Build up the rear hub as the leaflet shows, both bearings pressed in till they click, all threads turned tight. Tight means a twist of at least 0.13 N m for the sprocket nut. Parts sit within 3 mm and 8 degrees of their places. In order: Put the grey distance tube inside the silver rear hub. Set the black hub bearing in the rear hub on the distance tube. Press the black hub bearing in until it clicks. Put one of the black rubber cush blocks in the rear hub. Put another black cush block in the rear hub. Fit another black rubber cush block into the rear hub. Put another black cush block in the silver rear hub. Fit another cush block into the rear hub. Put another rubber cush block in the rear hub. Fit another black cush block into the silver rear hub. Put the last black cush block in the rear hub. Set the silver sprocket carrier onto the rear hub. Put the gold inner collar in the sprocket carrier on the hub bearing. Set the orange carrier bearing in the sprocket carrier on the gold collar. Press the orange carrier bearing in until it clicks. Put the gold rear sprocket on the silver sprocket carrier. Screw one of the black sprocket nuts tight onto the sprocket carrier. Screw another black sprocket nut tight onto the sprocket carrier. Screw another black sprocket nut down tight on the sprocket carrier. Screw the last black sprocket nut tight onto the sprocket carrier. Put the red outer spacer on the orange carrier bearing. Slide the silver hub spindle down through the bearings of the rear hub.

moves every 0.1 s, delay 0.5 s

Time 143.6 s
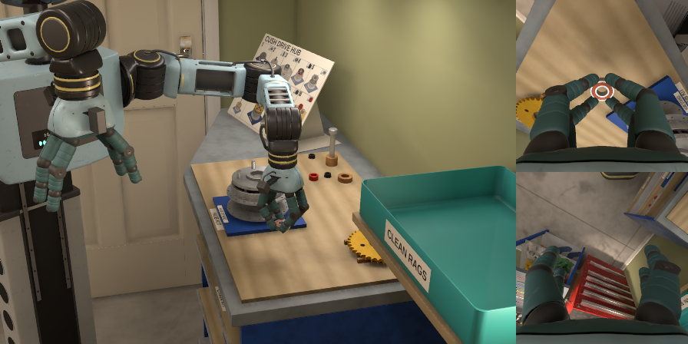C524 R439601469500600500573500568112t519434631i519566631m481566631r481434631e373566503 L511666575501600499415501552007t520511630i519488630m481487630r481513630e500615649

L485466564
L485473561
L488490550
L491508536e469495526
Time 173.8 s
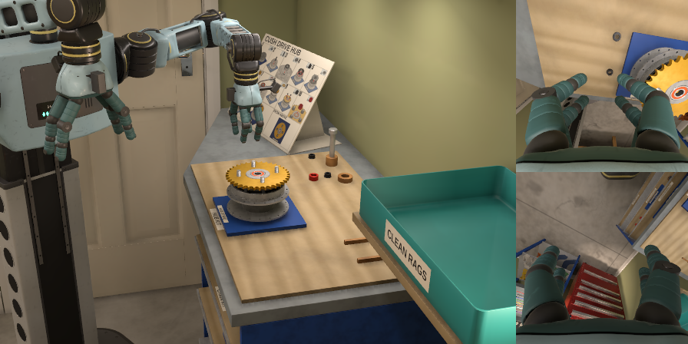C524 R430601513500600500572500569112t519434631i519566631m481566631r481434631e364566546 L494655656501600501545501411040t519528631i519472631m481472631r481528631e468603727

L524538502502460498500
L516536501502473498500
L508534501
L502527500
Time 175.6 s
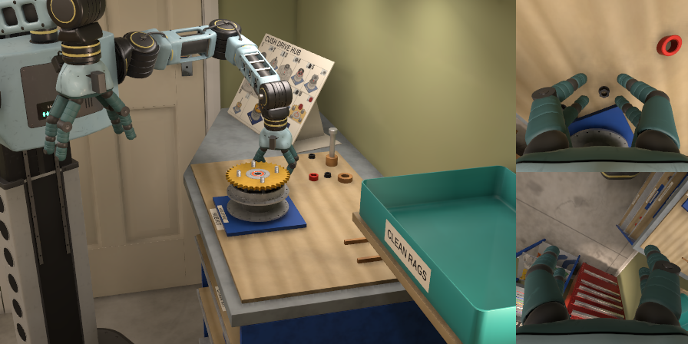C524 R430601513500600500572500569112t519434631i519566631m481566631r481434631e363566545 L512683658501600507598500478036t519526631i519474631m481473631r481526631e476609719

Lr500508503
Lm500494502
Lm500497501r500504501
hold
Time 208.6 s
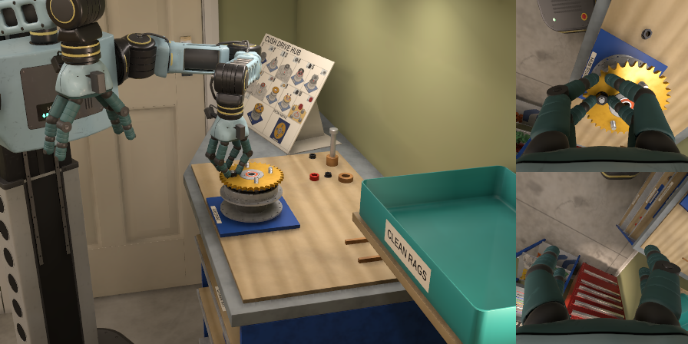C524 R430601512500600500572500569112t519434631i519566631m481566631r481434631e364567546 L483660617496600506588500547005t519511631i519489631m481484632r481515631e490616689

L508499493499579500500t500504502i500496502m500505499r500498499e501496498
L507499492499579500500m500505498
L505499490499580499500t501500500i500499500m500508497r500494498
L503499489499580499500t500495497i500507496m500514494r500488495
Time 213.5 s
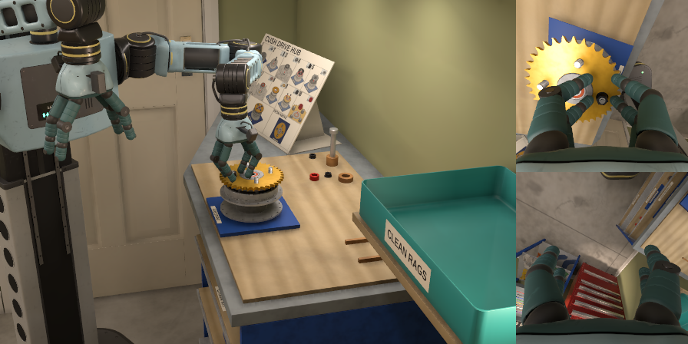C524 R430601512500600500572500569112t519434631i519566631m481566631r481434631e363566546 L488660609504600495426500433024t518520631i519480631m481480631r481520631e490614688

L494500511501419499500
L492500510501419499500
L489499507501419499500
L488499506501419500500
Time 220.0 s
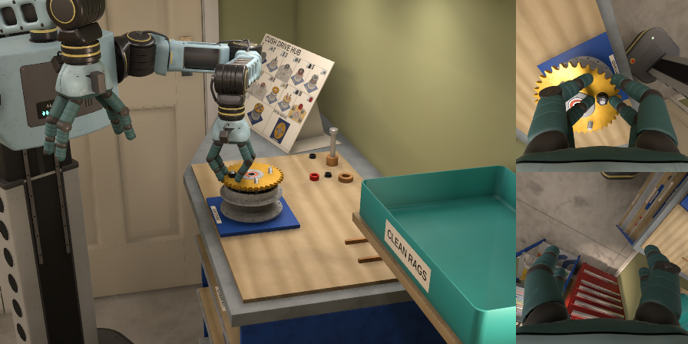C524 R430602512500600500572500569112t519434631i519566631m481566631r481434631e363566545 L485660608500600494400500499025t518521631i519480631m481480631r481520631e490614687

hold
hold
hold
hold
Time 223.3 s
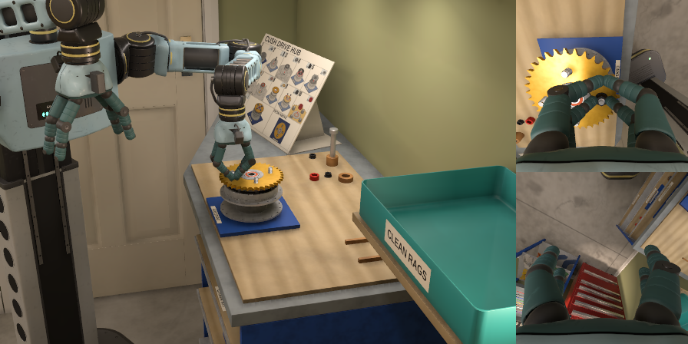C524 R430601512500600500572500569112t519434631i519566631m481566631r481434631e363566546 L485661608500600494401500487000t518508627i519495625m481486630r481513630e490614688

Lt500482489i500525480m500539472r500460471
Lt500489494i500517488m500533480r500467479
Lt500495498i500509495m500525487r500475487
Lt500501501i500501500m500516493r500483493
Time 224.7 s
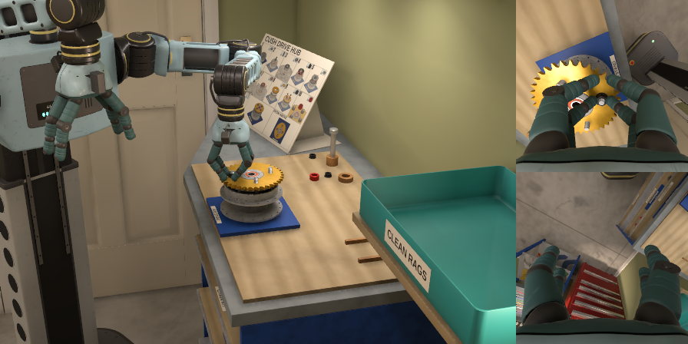C524 R430601512500600500572500569112t519434631i519566631m481566631r481434631e363566546 L484661608498600494403500524000t518507625i519497623m481486630r481513630e490615688

Lt500506503i500493504m500510497r500490496
Lt500510504i500486506m500503499r500497499
Lm500503499
Lt500492497i500510495m500521490r500478490
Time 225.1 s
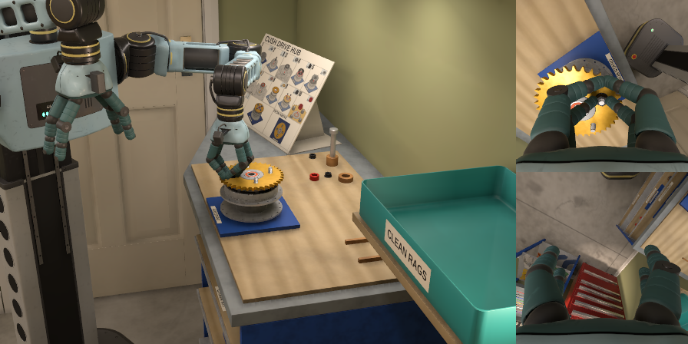C524 R430601512500600500572500569112t519434631i519566631m481566631r481434631e363566546 L483661608498600494405500530000t518508626i519497623m481486630r481513630e490615688

L499501501500503500500t500476487i500531479m500536477r500463476
L498501502500512500500t500472483i500537471m500542468r500457467
L497501502500519500500t500481488i500526479
L497501502500518500500t500487492i500518487m500535477r500464476
Lt500493497i500510494m500528485r500471484
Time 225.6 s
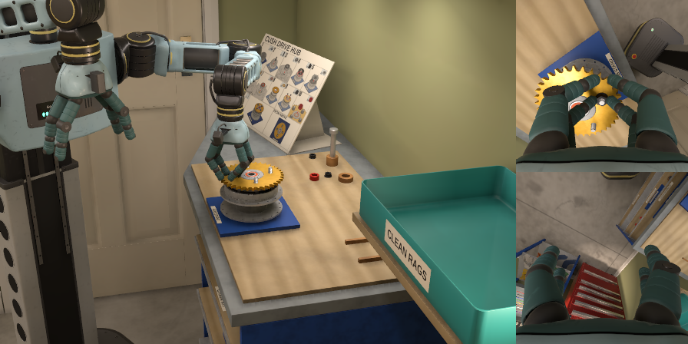C524 R430601512500600500572500569112t519434631i519566631m481566631r481434631e363566546 L483661608498600494405500531014t518517630i519486628m481485630r481514630e490615688

Lt500499500i500502499m500520491r500479490
Lt500505502i500493503m500511496r500488495
Lt500510504i500486506m500502499r500497499
hold
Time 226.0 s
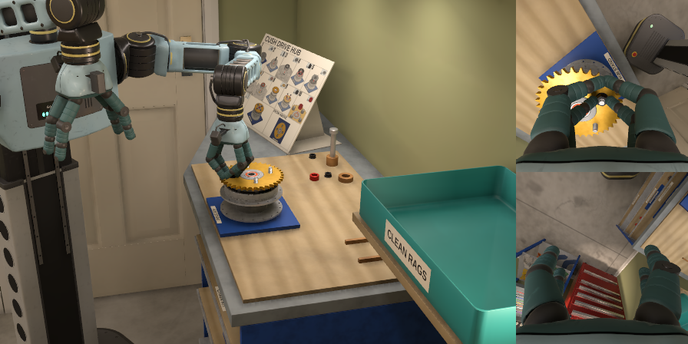C524 R430601512500600500572500569112t519434631i519566631m481566631r481434631e363566546 L483661609497600495409499541000t518507626i519498623m481487630r481513630e490615688

Lt500493497i500509495m500521490r500478489
Lt500477488i500530480m500537477r500463476
Lt500472483i500537472m500542469r500457468
Lt500482489i500525481m500540471r500459470
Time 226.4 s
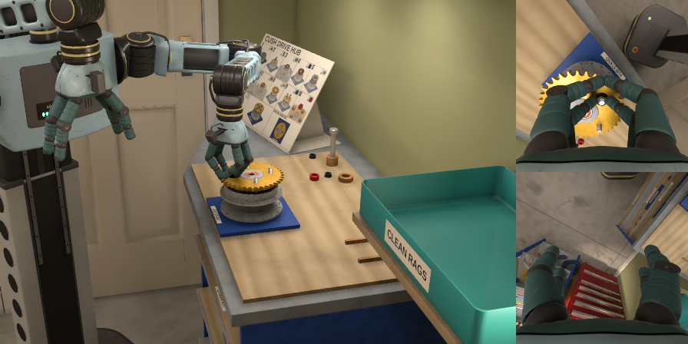C524 R430601512500600500572500569112t519434631i519566631m481566631r481434631e363566546 L483661609497600495412499548000t518510627i519495624m481486630r481514630e490615687

L498500501499506500500t500488493i500516489m500534479r500465478
L497500502499516500500t501494497i500508495m500526486r500473485
L497500503499520500500t501500500i500500501m500518492r500481491
L497501502500516500500t500506503i500491504m500509497r500490497
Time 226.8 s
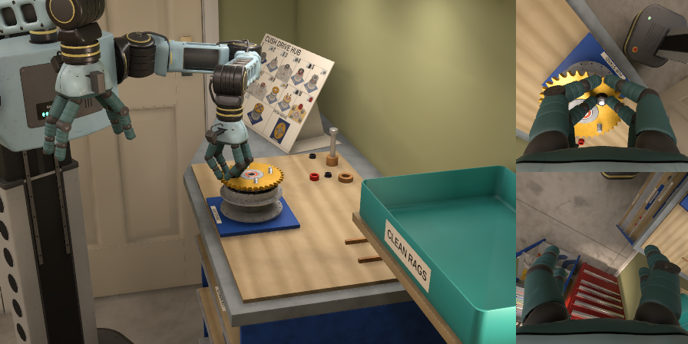C524 R430601512500600500572500569112t519434631i519566631m481566631r481434631e363566546 L483661609497600495412499548000t518507626i519497623m481487630r481513630e490615687

Lt500510504i500486506m500502499r500496499
L499501501500505500500i500488505m500503499
Lt500493497i500509496m500520491r500479491
Lt500477488i500530481m500536478r500464477
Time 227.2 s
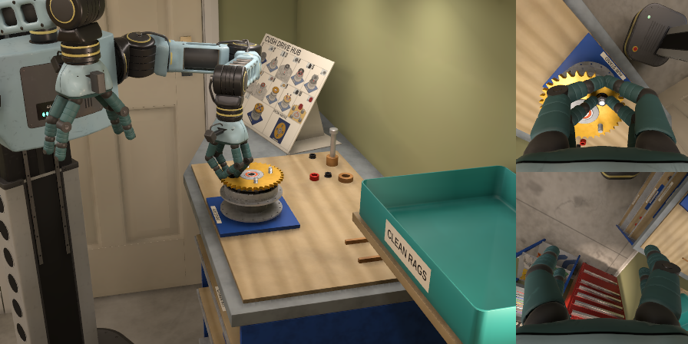C524 R430601512500600500572500569112t519434631i519566631m481566631r481434631e363566546 L482661609496600495416500555000t518508626i519498623m481486630r481514630e490615688

Lt500471483i500537471m500543468r500457467
Lt500481487i500527478
Lt500487493i500518487m500536477r500463476
Lt500493496i500510494m500528484r500470483
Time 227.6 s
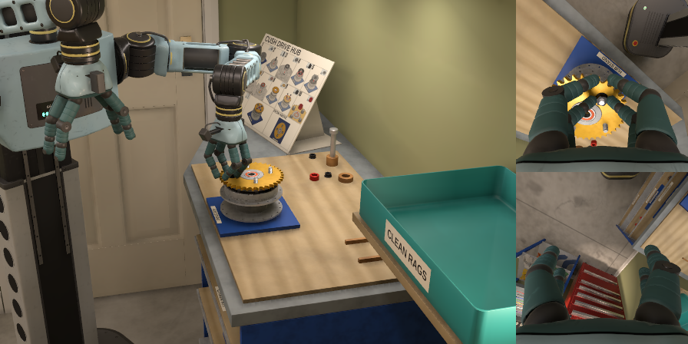C524 R430601512500600500572500569112t519434631i519566631m481566631r481434631e363566546 L482661609496600495422500563014t519517630i519486628m481485630r481515631e490615688

Lt500499500i500502499m500520491r500479490
Lt500505502i500493503m500511496r500488495
Lt500510504i500486506m500503499r500496499
Lt500509504m500503499
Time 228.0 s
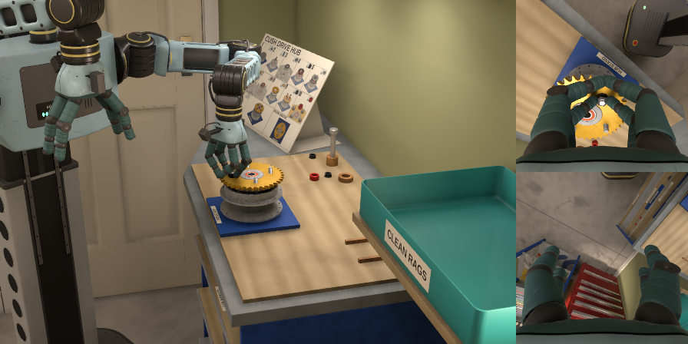C524 R430601512500600500572500569112t519434631i519566631m481566631r481434631e363566546 L482661609496600495423500563000t519508626i519497623m481486630r481514630e490615688

Lt500493497i500509495m500522490r500477489
Lt500477487i500531479m500537476r500462475
Lt500472483i500537472m500543468r500456467
Lt500481488i500526479r500457467
Lt500487493i500518488m500535477r500463476
Lt500493496i500510494m500528484r500470483
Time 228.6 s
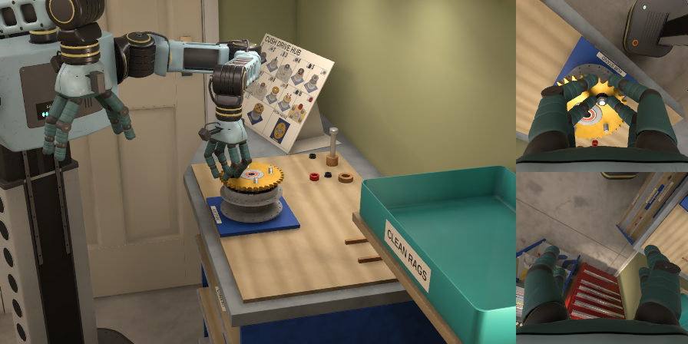C524 R430601512500600500572500569112t519434631i519566631m481566631r481434631e363566546 L482661609496600495423500564003t519511628i519492626m481486630r481514631e490615688

Lt500499500i500502500m500520491r500479490
Lt500505503i500493504m500511496r500488496
Lt500510504i500486506m500503499r500496499
Lm500503499
Lt500493497i500509495m500522490r500477489
Lt500477487i500530479m500537476r500462475
Lt500472483i500537472m500543468r500456467
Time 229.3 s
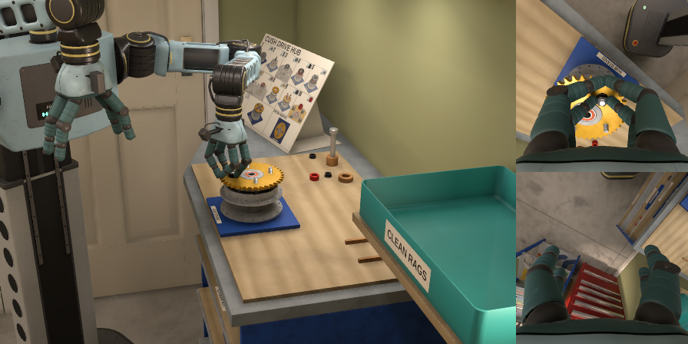C524 R430601512500600500572500569112t519434631i519566631m481566631r481434631e363566546 L482661609496600495423500564000t519509627i519496624m481486630r481514631e490615688

Lt500481487i500526479r500457467
Lt500487493i500518488m500535477r500463476
Lt500493496i500510494m500528484r500470483
Lt500499500i500502500m500520491r500479490
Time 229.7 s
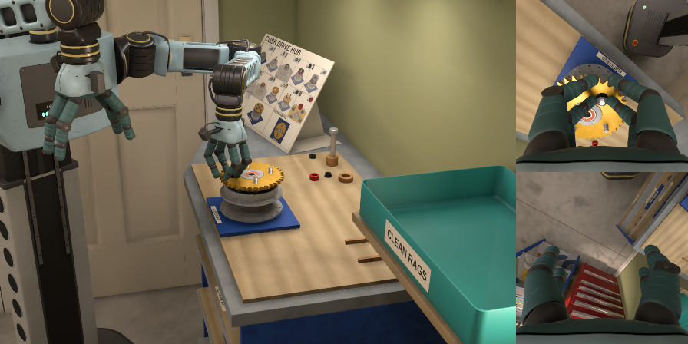C524 R430601512500600500572500569112t519434631i519566631m481566631r481434631e363566546 L482661609496600495423500564000t519508626i519497624m481486630r481514631e490615688

Lt500505503i500493504m500511496r500488496
Lt500510505i500485506m500503499r500496499
Li500487505m500503499
Lt500492496i500509495m500522490r500477489
Lt500476486i500530479m500537476r500462475
Lt500472481i500537471m500543467r500457466
Lt500482488i500526479m500542468r500457467
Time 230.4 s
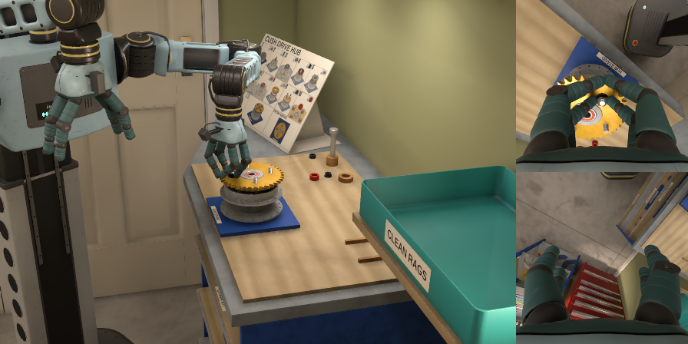C524 R430601512500600500572500569112t519434631i519566631m481566631r481434631e363566546 L482661609496600495423500564003t519512629i519493626m481485631r481515631e490615688

Lt500488493i500518488m500535477r500463476
Lt500494497i500510494m500528484r500471483
Lt500500501i500502500m500520491r500479490
Lt500505503i500493504m500511496r500488496
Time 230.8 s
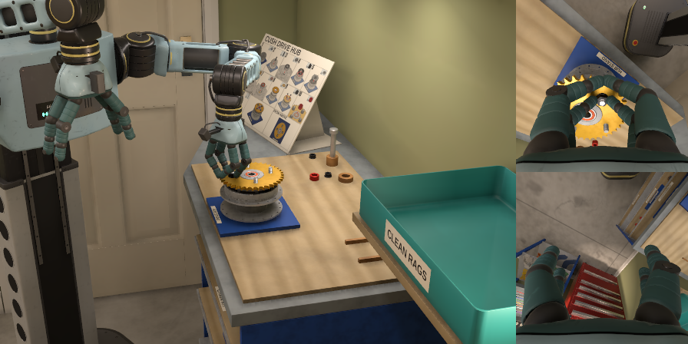C524 R430602512500600500572500569112t519434631i519566631m481566631r481434631e363566546 L482661609496600495423500564000t519508626i519497622m481486630r481514630e490615688

Lt500510504i500486506m500503499r500496499
Lm500503499
Lt500493497i500509495m500522490r500477489
Lt500477487i500530480m500537476r500462475
Lt500472483i500537472m500543468r500457467
Lt500481488i500526480
Lt500487493i500518488m500535477r500463476
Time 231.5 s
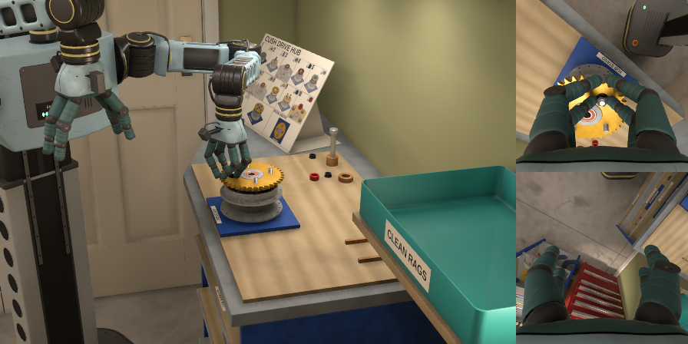C524 R430601512500600500572500569112t519434631i519566631m481566631r481434631e363566546 L482661609496600495423500564014t519517630i519486628m481485631r481515631e490615688

Lt500493496i500510494m500528484r500471483
Lt500499500i500502500m500520491r500479490
Lt500505503i500493504m500510496r500488496
Lt500510504i500486506m500502499r500496499
Li500487505
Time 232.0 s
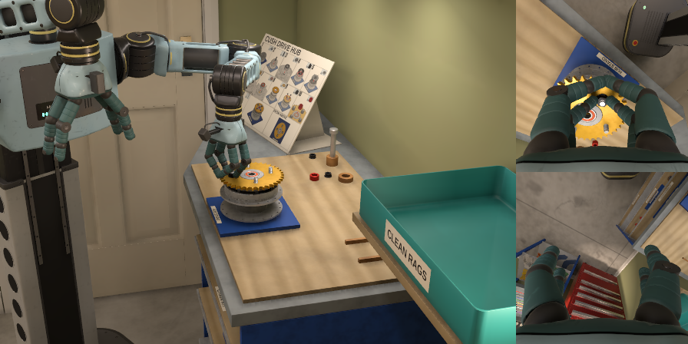C524 R430602512500600500572500569112t519434631i519566631m481566631r481434631e363566546 L482661609496600495423500564000t519508626i519498623m481487630r481514630e490615688

Lt500494497i500507496m500520491r500479490
Lt500478488i500529481m500536478r500464477
Lt500472483i500537472m500543468r500457467
Lt500481487i500527479
Lt500486492i500519486m500536475r500462474
Lt500492496i500511493m500527484r500472483
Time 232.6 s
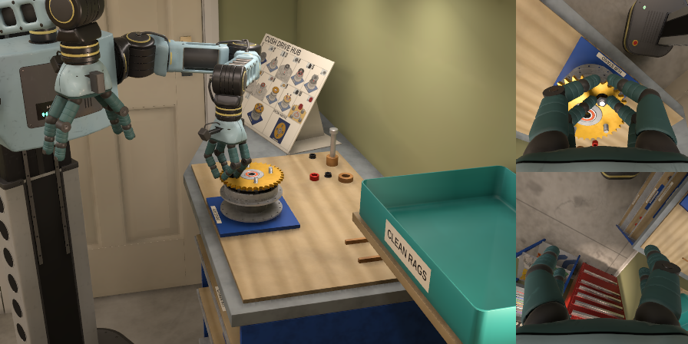C524 R430601512500600500572500569112t519434631i519566631m481566631r481434631e363566546 L482661609496600495423500564014t519517630i519487628m481485631r481515631e490615688

Lt500498499i500503498m500512493r500487492
Lt500504502i500495503m500502499r500496498
Lt500510504i500486506m500493502r500506502
Lt500509504m500493502r500506502
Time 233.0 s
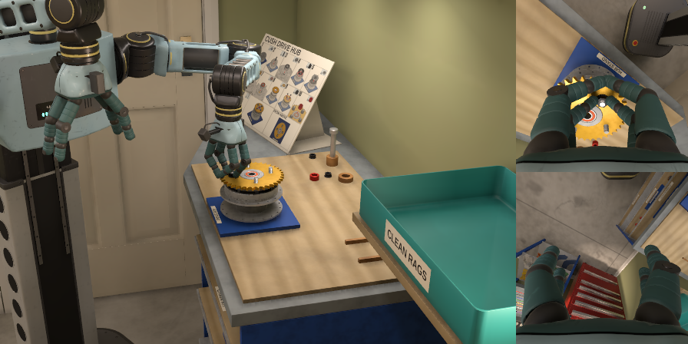C524 R429602512500600500572500569112t519434631i519566631m481566631r481434631e363566546 L481661608495600495423500564000t519507626i519498622m481491629r481510629e490615687

Lt500500501i500498501m500502499r500498499
Lt500483492i500521488m500520488r500480488
Lt500472483i500537473m500534474r500466474
Lt500476484i500533475m500533474r500466472
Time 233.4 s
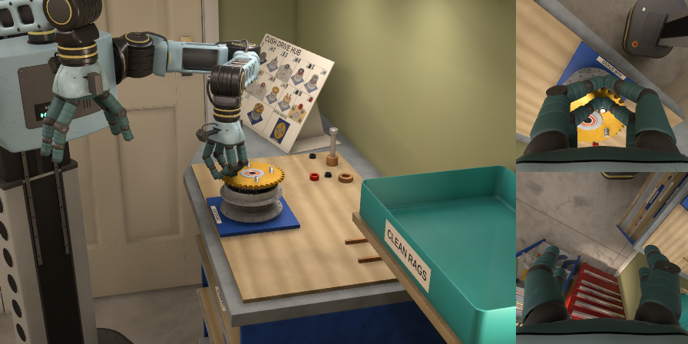C524 R429602512500600500572500569112t519434631i519566631m481566631r481434631e363566546 L481661608495600495423500564000t519510627i519496624m481493627r481506627e490615687

Lt500485491i500521485m500527481r500472479
Lt500491495i500513492m500518488r500479486
Lt500497499i500505498m500510495r500487493
Lt500510506i500485508m500488505r500507504
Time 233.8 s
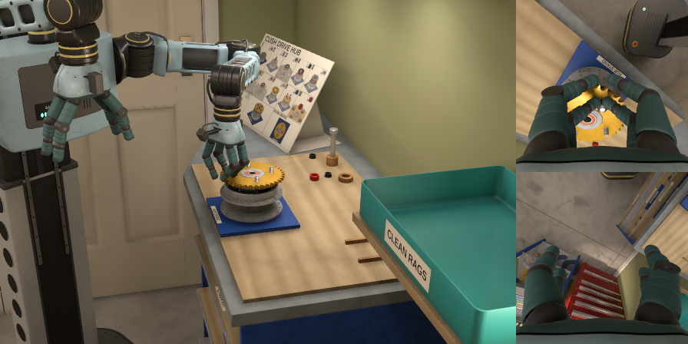C524 R429602512500600500572500569112t519434631i519566631m481566631r481434631e363566546 L481661608495600495423500564000t519508627i519496624m481493627r481507627e490615687

Lt500511506m500488505
Lt500508504m500489504
Lt500501501i500494503
Lt500497500r500503502
Lt500496500i500497501r500502501
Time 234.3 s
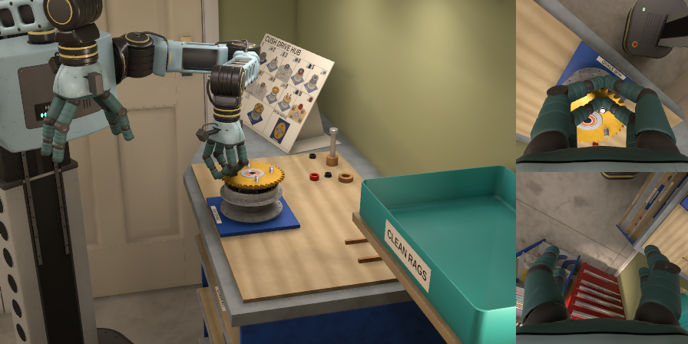C524 R429602512500600500572500569112t519434631i519566631m481566631r481434631e363566546 L481661608495600495423500564000t519510628i519496624m481493627r481506628e490615688

Lt500497498i500504498m500505498r500495498
Lt500485492i500523488m500525488r500476487
Lt500475484i500538474m500539474r500462472
Lt500475483i500537471m500542468r500458466
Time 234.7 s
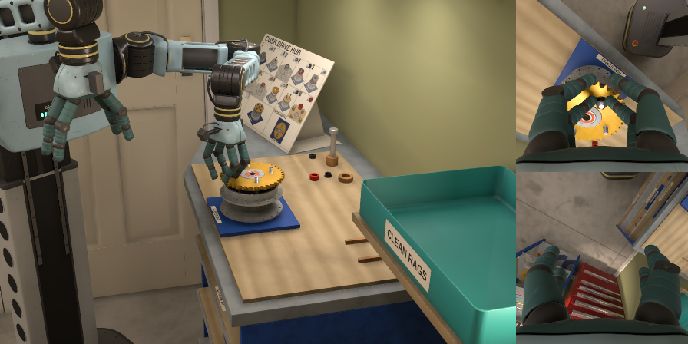C524 R430601513500600500572500569112t519434631i519566631m481566631r481434631e364566546 L482661610496600495423500564015t519515632i519484631m481483631r481513631e490615688

Lt500482488i500526480m500539472r500460470
Lt500488493i500518487m500529482r500468479
Lt500495497i500510493m500514493r500483490
Lt500501500i500502499m500505498r500492496
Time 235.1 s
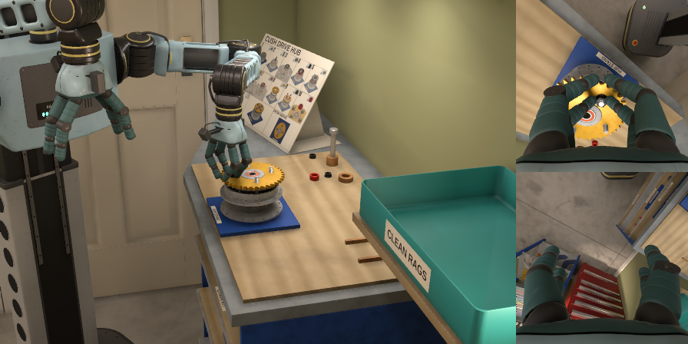C524 R430602512500600500572500569112t519434631i519566631m481566631r481434631e364566546 L482661609496600495423500564000t519506627i519496625m481485630r481512630e490615688

Lt500509505i500489506m500487506r500508505
Li500489506m500487505
Lr500508504
Lt500501501i500496502
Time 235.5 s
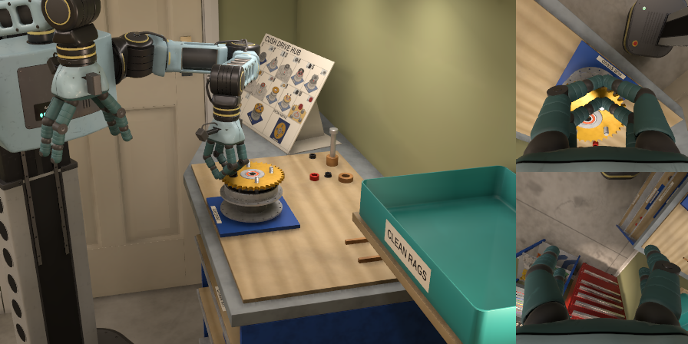C524 R429602512500600500572500569112t519434631i519566631m481566631r481434631e363566545 L481660608496600495423500564000t519506626i519496625m481495625r481505627e490615687

Lt500499500i500500501m500497501r500506503
Lt500498500m500498500
Lt500498499i500502499m500504499r500502502
Lt500485493i500521489m500524490r500484492
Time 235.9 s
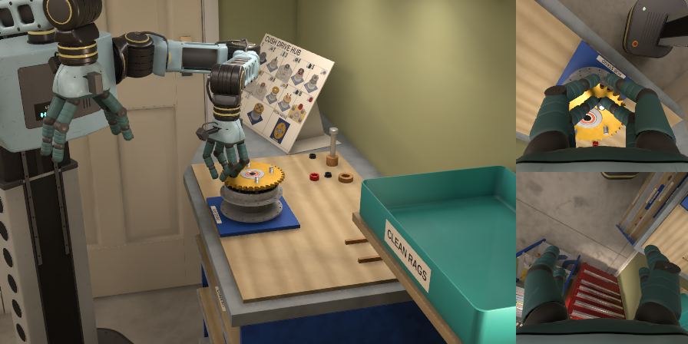C524 R429602512500600500572500569112t519434631i519566631m481566631r481434631e363566546 L481660608496600495423500564012t519515631i519486630m481483631r481506628e490615687

Lt500475485i500536475m500539476r500470479
Lt500473482i500538469m500539470r500465471
Lt500480487i500529477m500530478r500468475
Lt500486492i500521485m500522486r500475483
Lt500492496i500513492m500514492r500483490
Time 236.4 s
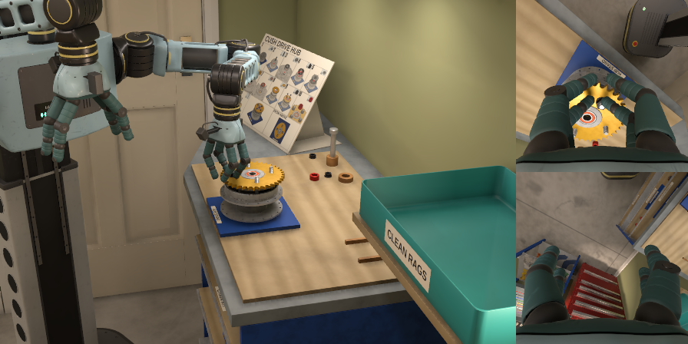C524 R429602512500600500572500569112t519434631i519566631m481566631r481434631e364566546 L481660608496600495423500564009t519512631i519487630m481483630r481506628e490615687

Lt500511503i500488504m500489504r500510503
Lt500509503i500491503m500493503r500507502
Lm500493502
Lt500499500i500501500m500502500r500501501
Lt500495498i500505498m500505498r500498500
Lt500494498i500508498m500507498r500496500
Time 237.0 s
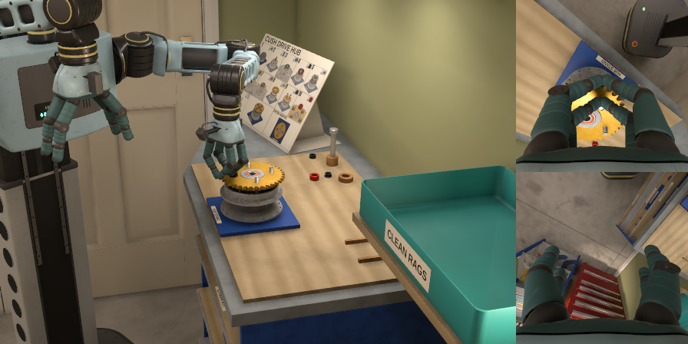C524 R429602512500600500572500569112t519434631i519566631m481566631r481434631e364566546 L481660608495600495423500564000t519506628i519495626m481493627r481504627e490615687

Lt500495498i500507497m500507497r500495499
Lt500496499i500506498m500507498r500495499
Lt500499500i500501500m500504499r500498500
Lt500503502i500495503m500498502r500503503
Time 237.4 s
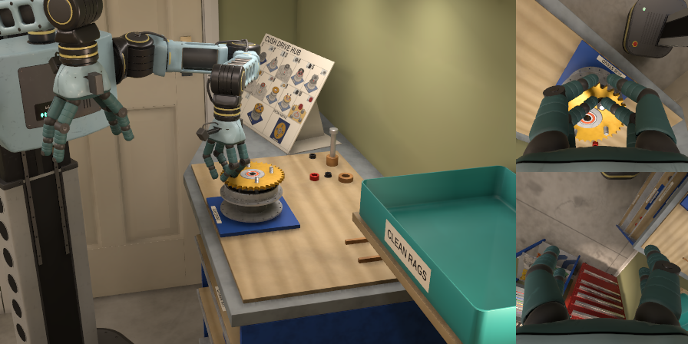C524 R429602512500600500572500569112t519434631i519566631m481566631r481434631e364566546 L481660608495600495423500564006t519512629i519490628m481489629r481506627e490615687

Lm500498501
Lt500500501i500500501m500502500r500499501
Lt500498499i500502499m500503499
Li500503499
Lt500498499i500503499m500504499r500498500
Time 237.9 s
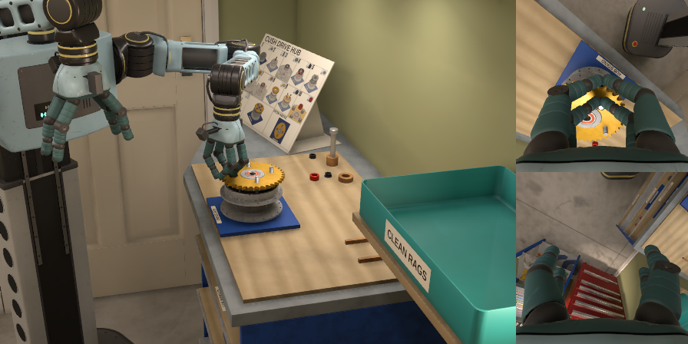C524 R429602512500600500572500569112t519434631i519566631m481566631r481434631e364566546 L481660608495600495423500564000t519508628i519494627m481491628r481505627e490615687

Lt500501500i500500501m500501499r500501501
L504502506t500509502i500490502m500493501r500511503
L504499506t500518503i500481503m500484502r500521504
L504495506t500518502i500480502m500482502r500523504
L504486506500499500500r500523503
L503475506i500492500r500511500
L508474518501495499500r500504500
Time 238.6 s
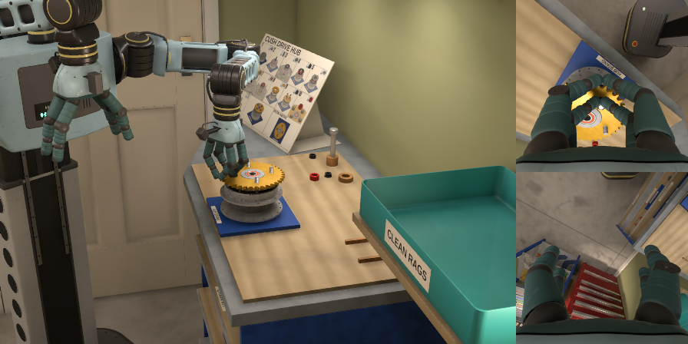C524 R429602512500600500572500569112t519434631i519566631m481566631r481434631e364566546 L481660608496600495423500564002t519510629i519492629m481489629r481505628e490615687

L518483536501490499500
L528495553502485499500r500499500
L534505563502482499500
L536510566503482499500
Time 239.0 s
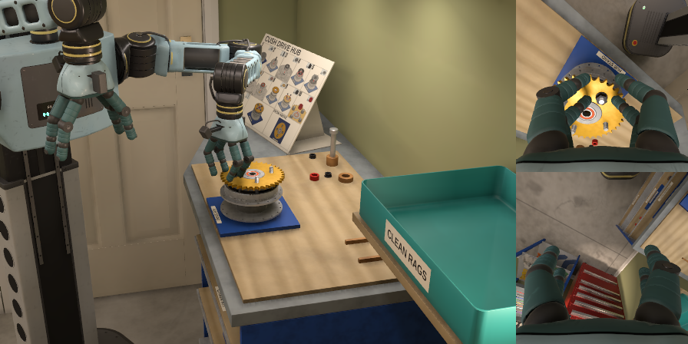C524 R431601513500600500572500569112t519434631i519566631m481566631r481434631e364566546 L483657610495600495422500563038t519528631i519473631m481473631r481529631e490614688

L535512566503481498500
L535512565503482498500
L534512565503481498500
L535512566503481499500
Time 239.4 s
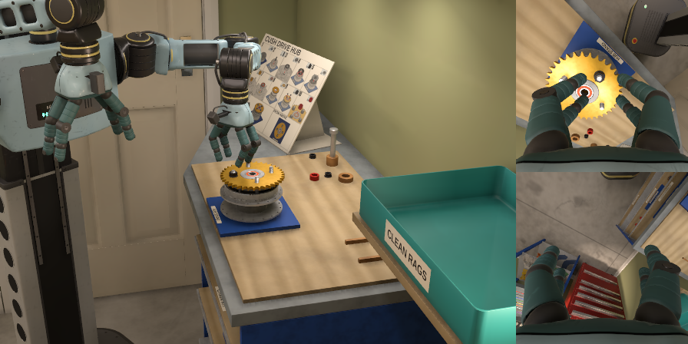C524 R430602512500600500572500569112t519434631i519566631m481566631r481434631e363566546 L488653620497600495416500555040t519528631i519472631m481472631r481529631e486611701

L535512566503481499500
L535512566503481499500e475493526
L535512565504482499500
L535512565504482499500
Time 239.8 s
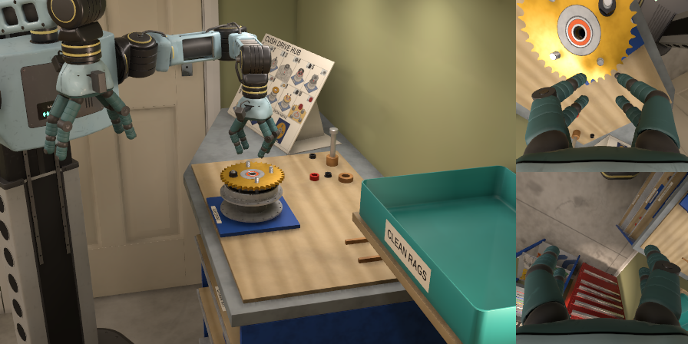C524 R430601513500600500572500569112t519434631i519566631m481566631r481434631e363566546 L501658643499600498406500535040t519528631i519471631m481472631r481529631e477607717

L535512565504482499500
L535512565503481499500
L535512564503481499500
L535513564503481499500
